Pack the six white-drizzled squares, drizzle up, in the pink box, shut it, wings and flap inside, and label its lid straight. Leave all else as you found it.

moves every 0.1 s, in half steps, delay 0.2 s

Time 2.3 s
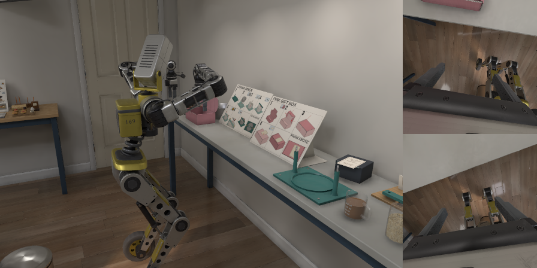C518 R500603696500600500533500406110e519560627 L452606777500600500533500406110e381557772

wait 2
L501504504499498498500
L503508509501494496500e497520510
L507514514502490493500e495536517
L511520519501488491500e499544522
L518524521501486491500e503552526
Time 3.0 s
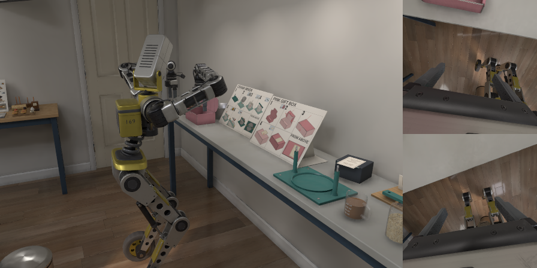C518 R500603696500600500533500405110e519560627 L453607778502600500536499407110e380559773

L526528520502484489500e508562529
L537530519502484487500e515568531
L548528517503484486500e529570534
L562526512505486485500e540568534
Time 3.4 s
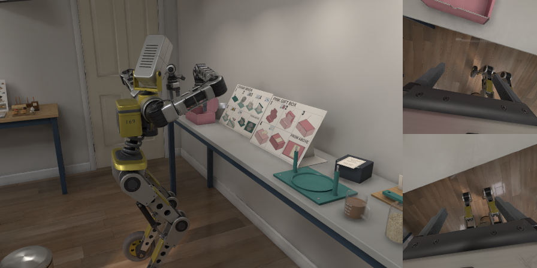C518 R500604696500600500533500406110e519560627 L458613783510599502546497411110e381570778

L572522504507486485500e553564534
L581514494509488484500e566554529
L587502488513490483500e575544526
Re500500500 L589494481515490482500e581530520
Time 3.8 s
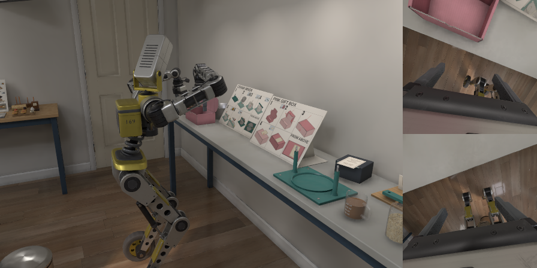C518 R500603696500600500533500406110e519560627 L472618785521597508555495417110e390585785

L589484475515492482500e583514517
Re500500500 L585472471517492483500e584500510
L578466470519494482500e580492505
Re498498501 L569460469519494481500e570484498
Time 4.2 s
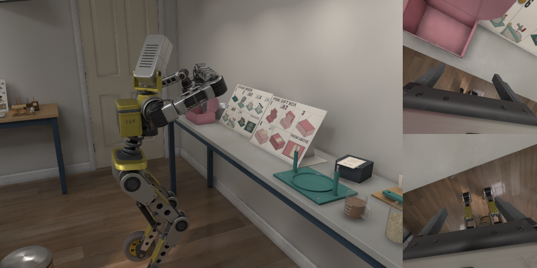C518 R500603696500600500533500406110e519560627 L491616780532593520560496420110e408592790

L559462470517496481500e558480496
L549464476515498484500e550478492
L537468480512498487500e537482495
L524476485509498490500e524484496
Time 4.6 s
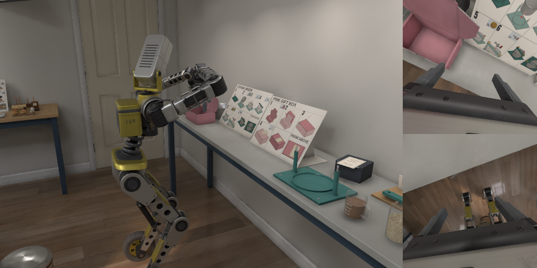C518 R500604696500600500533500406110e519560627 L507606773544583535563499422110e426587790

L514486491506498494500
hold
hold
hold
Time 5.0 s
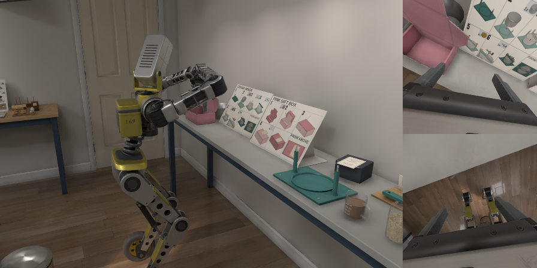C518 R500604696500600500533500406110e519560627 L511603771547579539564500423110e430585789

hold
R483494493 L487524492493504509481
R464486488 L472552487485506518460
R442478480 L458574483480508526500
R427474475 L452584479477510530486
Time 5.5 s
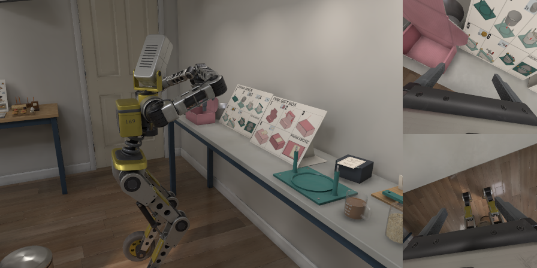C518 R498603695500600500533500406110e518558627 L509607770544582536563500422094e428587790

R425474474 L459570481482508526500
R432476478 L472546487487504517500
R452480483 L487524494493502509500
R468486488 L496508499
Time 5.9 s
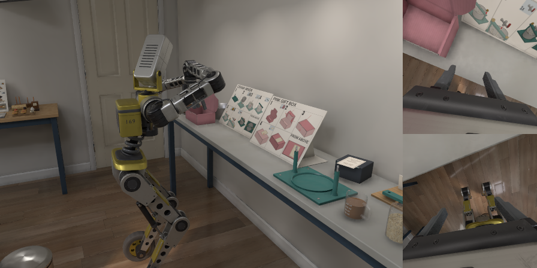C518 R483597690501600500533500406110e515553627 L500622766529593521558500419064e424590790

R483494493
L500498500
hold
hold
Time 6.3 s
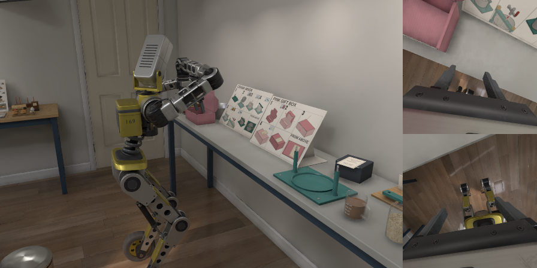C518 R477595688501600500533500405110e514551627 L498624766527595519558500418064e423591790

B500500501
B496500508
B488500521
B479499537
L494498502 B472499550
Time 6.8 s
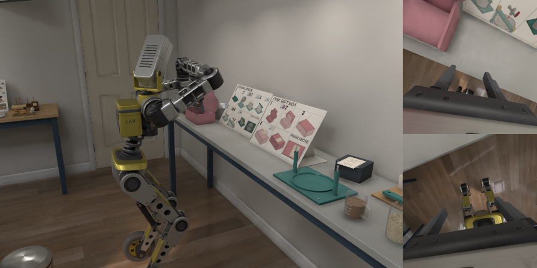C518 R475595688500600500534500406110e513551629 L496624767526595519559500419064e418591790

R498500501 B467498560
B464498567
B462498570
B462498570
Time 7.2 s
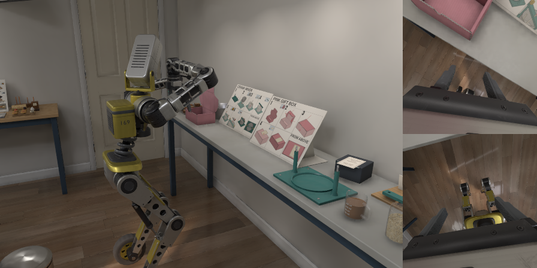C518 R458595691500600500549500413110e504551640 L466624772523595523571500430064e382591781

B465497565
B469498558
B475499547
B482499534
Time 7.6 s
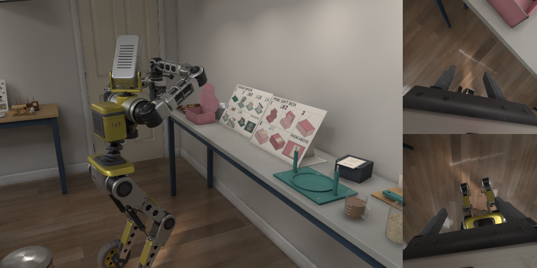C518 R436595691501600500566500425110e492551650 L427624771518594527584500446064e344591764

B490499519
L504502499
R503500501 L504502501 B500500501
B499501502
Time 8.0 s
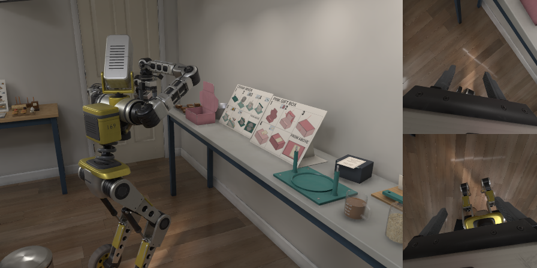C518 R427595689501600500572500431110e488551653 L411624769516594529589500454064e333591756

B498501504
B497500506
B496500507
B495500509
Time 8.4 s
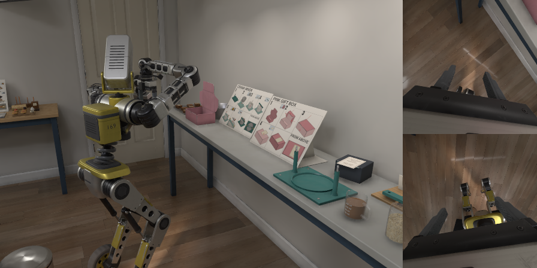C518 R426595689500600500573500431110e487551653 L409624769515595529589500454064e331591755

B494500510
B493500511
B493500512
B493500513
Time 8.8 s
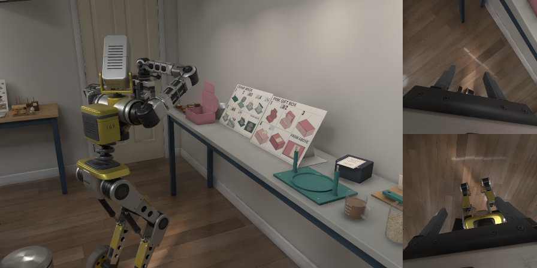C518 R424595689500600500574500433110e486551654 L405624768514595529590500456064e328591753

B492499514
B492499515
B492500516
L500500500 B491500517
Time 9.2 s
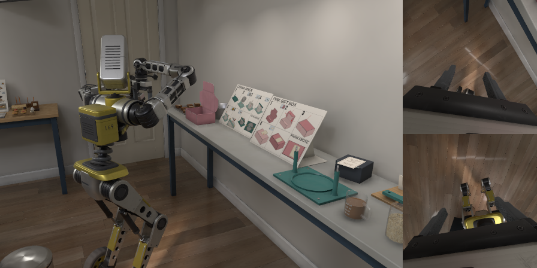C518 R419595687500600500577500437110e482551656 L397624765513595530592500461064e319591746

B491500517
B491500517
B490500517
B490500518
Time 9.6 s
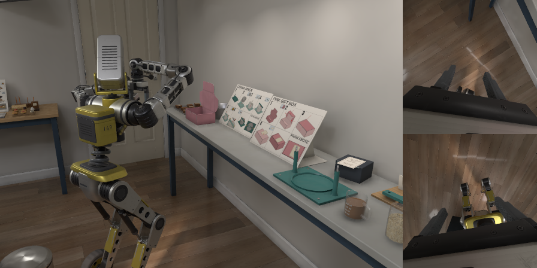C518 R415595686500600500580500440110e480551657 L389624763512595531594500465064e313591741

B491500518
B491500517
B491500516
B491500516
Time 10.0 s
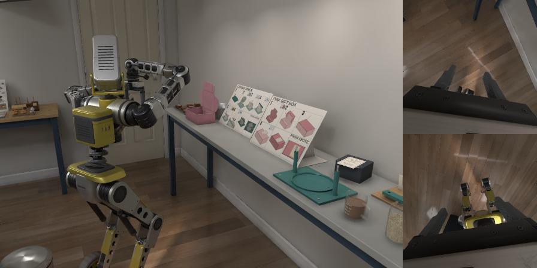C518 R409595684500600500584500445110e475551659 L378624759510594531596500470064e303591732

B491500516
B492500515
B492500514
B493500514
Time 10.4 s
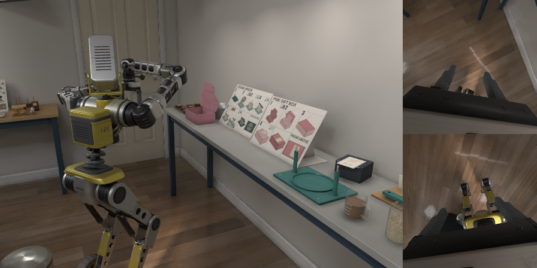C518 R404595682500600500586500449110e471551660 L370624755508595532597500475064e296591724

B493499513
B494499511
B495500509
B496500508
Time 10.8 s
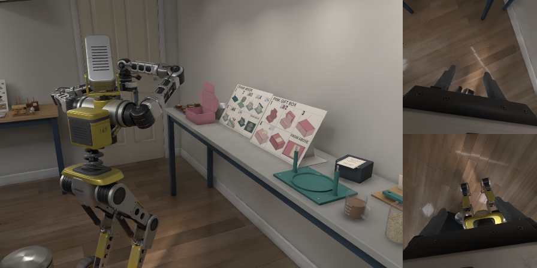C518 R400595680500600500588500452110e469551661 L364624752507595532598500479064e292591720

B496500507
B496500506
B497500505
hold
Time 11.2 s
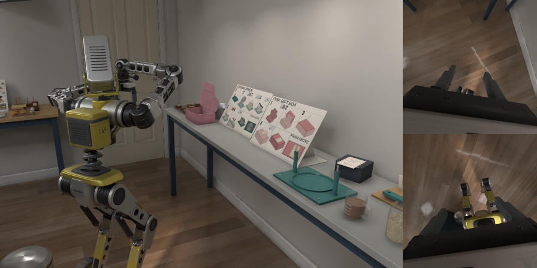C518 R398595679500600500589500455110e467551661 L360624750506595532598500481064e289591716

hold
hold
hold
hold
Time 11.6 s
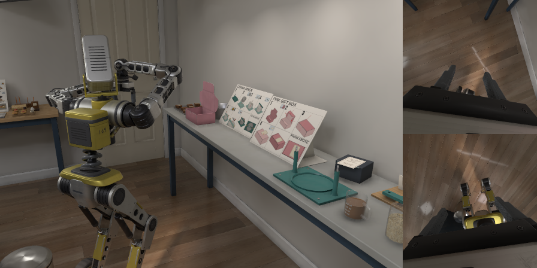C518 R397595678500600500590500456110e466551661 L358624749506595532598500482064e287591714

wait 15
B505500505
B515500516
B528501530
L499502503 B539502542
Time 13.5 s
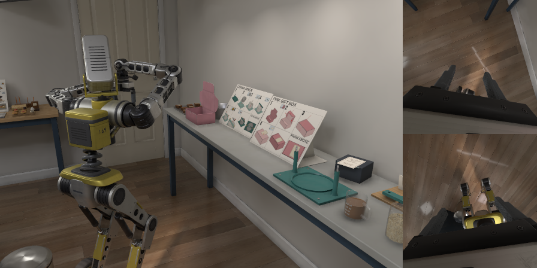C518 R397595679500600501590500457110e467551666 L357624750506594532599500483064e287591715

B549502552
B556503559
B561503565
L498502501 B563504567
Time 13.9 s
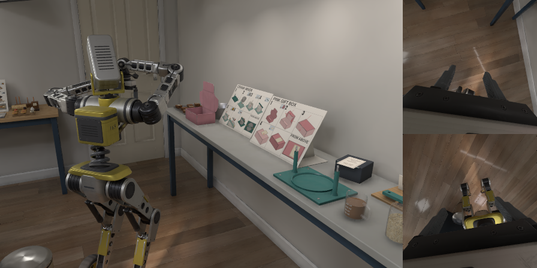C518 R396595695500600501594500467110e467551687 L349624761502594533600500495064e283591717

R498500501 B563504567
B560504564
B554503559
B546502550
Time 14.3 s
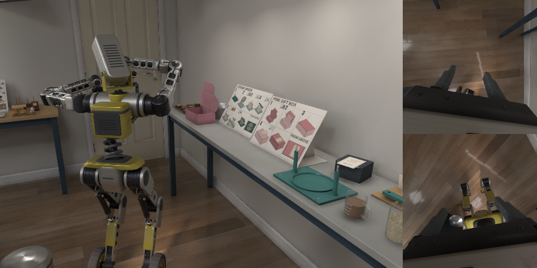C518 R389595727500600500599500489110e459551739 L328624779495595532599500517064e273591722

B537502540
B526501528
L500498500 B514500515
L503498501 B506500504
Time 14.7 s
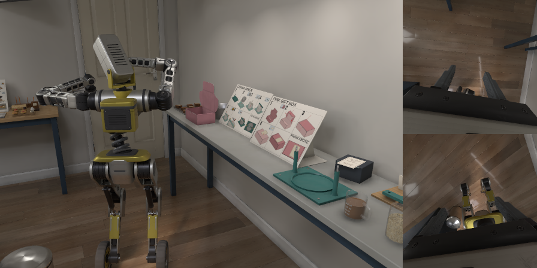C518 R382595744500600500600500502110e451551761 L314624788490595531595500530064e268591723

B508500500
B519500500
L501502502 B531500500
B541500500
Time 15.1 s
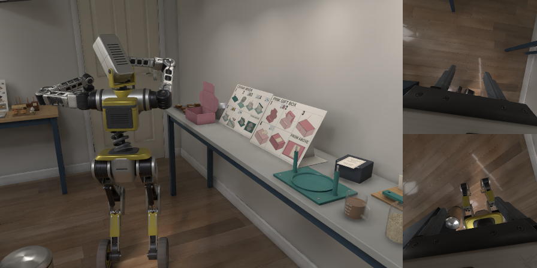C518 R380595748500600501600500505110e449551769 L311624791490594531595500533064e267591728

B549500501
B555500501
B560500501
B564500501
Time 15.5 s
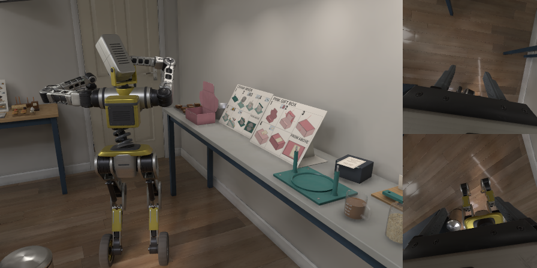C518 R379595767500600501600500505110e447551790 L310624810489594531594500533064e266591748

B567500501
B567500500
B565500500
B562500501
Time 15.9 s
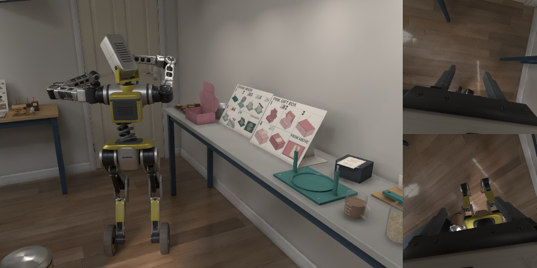C518 R378595792500600500600500505110e446551812 L309624835489594531594500533064e264591769

B557500501
B551500500
R501500497 B544500500
B536500501
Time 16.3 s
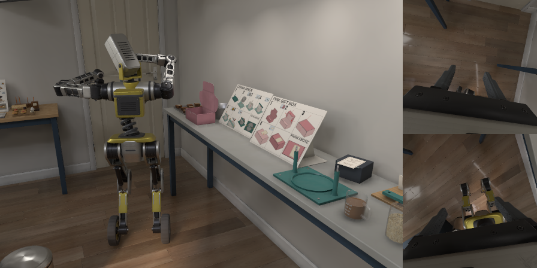C518 R376595823500600500600500506110e444551845 L307624865489595531594500533064e263591802

B526500501
B515500500
hold
B500500496
